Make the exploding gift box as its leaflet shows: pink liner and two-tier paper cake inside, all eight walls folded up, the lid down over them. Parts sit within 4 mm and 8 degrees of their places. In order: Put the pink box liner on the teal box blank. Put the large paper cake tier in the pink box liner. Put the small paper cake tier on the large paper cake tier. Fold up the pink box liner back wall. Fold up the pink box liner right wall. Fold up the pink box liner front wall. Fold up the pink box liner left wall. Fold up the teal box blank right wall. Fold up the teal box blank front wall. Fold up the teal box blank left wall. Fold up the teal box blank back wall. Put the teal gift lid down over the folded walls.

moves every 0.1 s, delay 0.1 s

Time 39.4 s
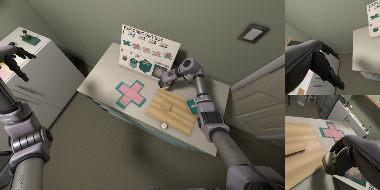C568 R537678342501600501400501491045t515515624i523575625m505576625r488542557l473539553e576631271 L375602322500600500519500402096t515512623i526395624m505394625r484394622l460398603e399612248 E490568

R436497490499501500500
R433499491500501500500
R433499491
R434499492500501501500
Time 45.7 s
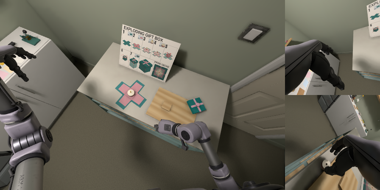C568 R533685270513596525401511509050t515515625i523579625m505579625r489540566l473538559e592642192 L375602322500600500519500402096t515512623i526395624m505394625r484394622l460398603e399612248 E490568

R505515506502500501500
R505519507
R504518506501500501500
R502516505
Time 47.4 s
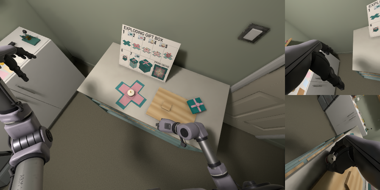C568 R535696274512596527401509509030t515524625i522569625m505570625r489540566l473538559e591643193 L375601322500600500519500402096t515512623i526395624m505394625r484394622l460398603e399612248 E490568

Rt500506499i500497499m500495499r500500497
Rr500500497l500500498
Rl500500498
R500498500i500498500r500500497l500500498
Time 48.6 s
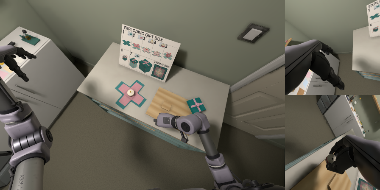C568 R528677280510597524401508507028t515526624i522568625m505569625r488541558l472539553e586647205 L375602322500600500519500402096t515512623i526395624m505394625r484394622l460398603e399613248 E490568

R454498549494497502500
R454499548494497503500
R455499548495498503500
R455499548495498502500
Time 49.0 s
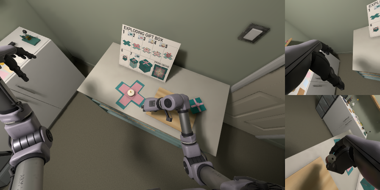C568 R508676300506599515400506502028t515526624i522568625m505569625r488541558l472539553e558652227 L375601322500600500519500402096t515512623i526395624m505394625r484394622l460398603e399613248 E490568

R454499549495498502500
R455499549495498503500
R458500546495498503500
R462501543496498502500
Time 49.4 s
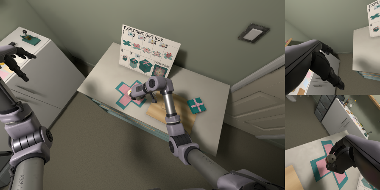C568 R489676319503600506400503498028t515526624i522568625m505569625r488541558l472539553e543644249 L375601322500600500519500402096t515512623i526395624m505394625r484394622l460398603e399613248 E490568

R472505531497499502500
R484509520498499502500
R495509508499500501500
hold
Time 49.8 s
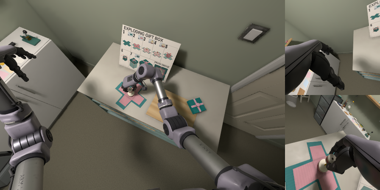C568 R476677332500600500400500495028t515526624i522568625m505569625r488541558l472539553e536633266 L375601322500600500519500402096t515512623i526395624m505394625r484394622l460398603e399613248 E490568

hold
R500501500
hold
R500501501500500501500
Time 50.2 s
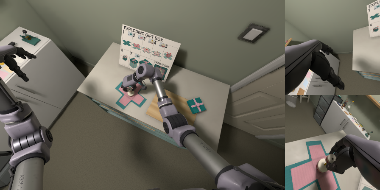C568 R476678333500600500400500495028t515526624i522568625m505569625r488541558l472539553e536632267 L375602322500600500519500402096t515512623i526395624m505394625r484394622l460398603e399612248 E490568

R502508502500500504500
R504514503500501506500
R503515502500501505500
R501512501
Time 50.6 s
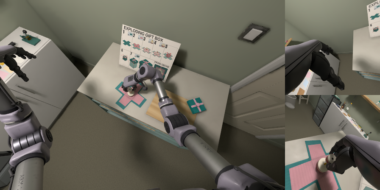C568 R476681333495600500400495495028t515526624i522568625m505569625r488541558l472539553e538633268 L375601322500600500519500402096t515512623i526395624m505394625r484394622l460398603e399612248 E490568

R500509501
R500507501
R500508500
R500509500
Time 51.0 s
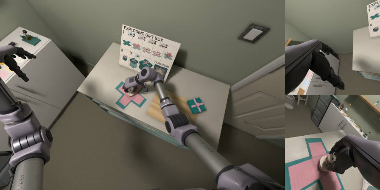C568 R476685334493600500400493496028t515526624i522568625m505569625r488541558l472539553e539633268 L375601322500600500519500402096t515512623i526395624m505394625r484394622l460398603e399612248 E490568

R500511500
R500511500
R500508500
hold
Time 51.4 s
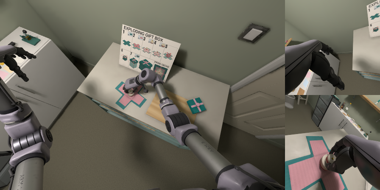C568 R476690334493600500400493495028t515526624i522568625m505569625r488541558l472539553e539632269 L375601322500600500519500402096t515512623i526395624m505394625r484394622l460398603e399613248 E490568

hold
Rt501504499r500501500
Rt500501500i500499500m500499500
Rt500499500i500501500m500501500r500499500
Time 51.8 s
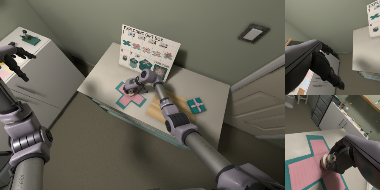C568 R476690334493600500400493495028t515526624i522568625m505569625r488542558l472539553e539632269 L375601322500600500519500402096t515512623i526395624m505394625r484394622l460398603e399613248 E490568

Rr500499500
Rt500499500i500502500m500501500
Rt500499500m500501500
Rt500497500i500503500m500503500
Rt500494500i501506500m500506500r500500502l500499502
Rm500505500r500499505l500499504
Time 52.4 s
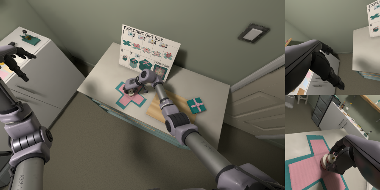C568 R476691334493600500400493495034t515523624i523571625m505572625r488541558l472539553e539632269 L375601322500600500519500402096t515512623i526395624m505394625r484394622l460398603e399612248 E490568

Rt500496500r500499506l500499505
Rr500500506l500499504
Rl500499503
Rr500500502
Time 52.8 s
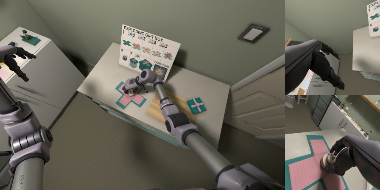C568 R476691334493600500400493495043t515518624i523576625m505576625r489540564l473538558e539632269 L375601322500600500519500402096t515512623i526395624m505394625r484394622l460398603e399612248 E490568

hold
hold
R500488500 L506506501499498497500
R500475500501499500500 L512512502499495493500
R501462501503497500500 L520520503498491488500
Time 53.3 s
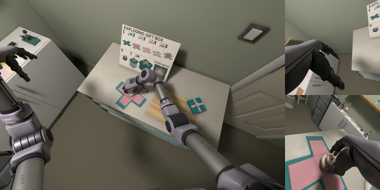C568 R476687334493600500400493495043t515518624i523576625m505576625r489540566l473537559e539632268 L376603323503600499521499402096t515512623i526395624m505394625r484394622l460398603e399613248 E490568

R503459502505494500500 L525525504497489485500
R507471508513486500500 L530530504496487482500
R511489513521477500500 L534533504496485480500
R514502515528470500500 L535535502495484479500
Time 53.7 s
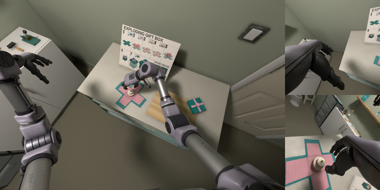C568 R478674337492599514402495480043t515518624i523576625m505576625r489540566l473537559e539633267 L388614324526597498536488407096t515512623i526395624m505394625r484394622l460398603e404619247 E490568

R514505517531466500500 L536534501494483479500
R514505518533465500500 L536534500492482479500
R513503519534465500500 L536534499491481479500
R512502517534465499500 L536533497490481479500
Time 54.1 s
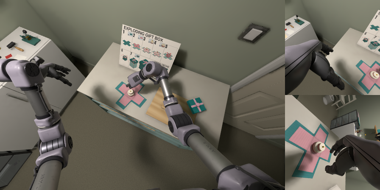C568 R483675345476584548423514438043t515518624i523576625m505576625r489540566l473537559e542633268 L404628325554584499551467421096t515512623i526395624m505394625r484394622l460398603e412627244 E490568

R511501516534465498500 L537533495490480478500
R510499515534464498500 L538534494488479478500
R509499512533465498500 L537533492486479479500
R509497511534464497500 L538533490484477478500
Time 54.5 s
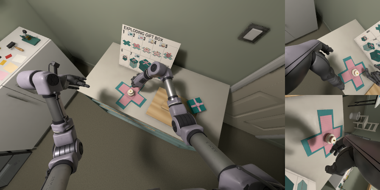C568 R486674352448557563461550423043t515518624i523576625m505576625r489540566l473537559e547634269 L421641323577564507556439444096t515512623i526395624m505394625r484394622l460398603e420635238 E490568

R508497509534465497500 L538532488484477479500
R508497507535464497500 L539533486482476478500
R508497505534465496500 L538532485480476479500
R508497503534465495500 L536530483479476480500
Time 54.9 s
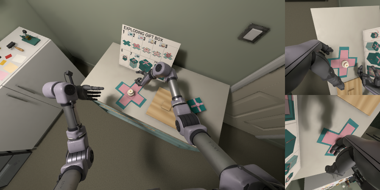C568 R488672355419531550499584446043t515518624i523576625m505576625r489540566l473537559e551635269 L437654319588541523545413480096t515512623i526395624m505394625r484394622l460398603e430643231 E490568

R509497502534465495500 L536529482478477481500
R510499499532466495500 L532525483479479483500
R509499498531468495500 L528523485481482485500
R506502496526473496500 L523522491486486489500
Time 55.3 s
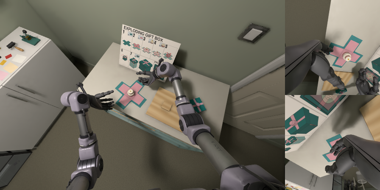C568 R492671354404521517521598495043t515518624i523576625m505576625r489540566l473537559e555635269 L452664313587527542521404519096t515512623i526395624m505394625r484394622l460398603e441648222 E490568

R503507494521478496500 L520524495489490492500
R499514492513487498500 L514521501493494495500
R495517492507494499500 L509516504
R495512494502498500500 L504509503
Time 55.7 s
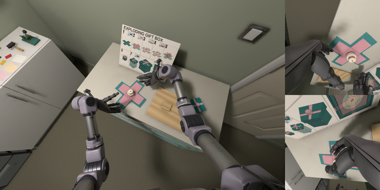C568 R492675351403524496522594526043t515518624i523576625m505576625r489540566l473537559e557636268 L459673312583524550506406534096t515512623i526395624m505394625r484394622l460398603e448649219 E490568

hold
R500500500
R500500500
hold
Lt517491502i501493497m500497500
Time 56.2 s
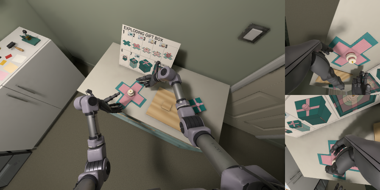C568 R491677350403524495522594527043t515518624i523576625m505576625r489540566l473537559e556637267 L460675312583524550507406534096t515512623i526395624m505394625r484394622l460398603e449649219 E490568

Lt548461497i502480490m500484497r499492498l500498499
Lt560431479i503471482m500471491r498479491l499493496
Lt540411459i504469475m500462481r497474486l497486489
Lt500418455m500469481r497472481l497485487
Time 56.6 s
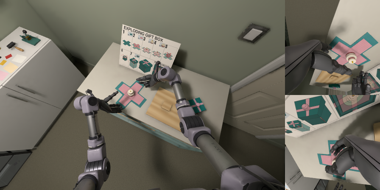C568 R492677350403524495522594527043t515518624i523576625m505576625r489540566l473537559e556637267 L460675312583524550507406534088t560481621i528378616m505379623r483385619l460396602e449649219 E490568

Lm500484488l497486486
Lt484478488i500497496r499494495l499494494
Lt490495500i500499499m500506504r500503502l499496496
Lt492505509i499508508m500553521r503530517l501506504
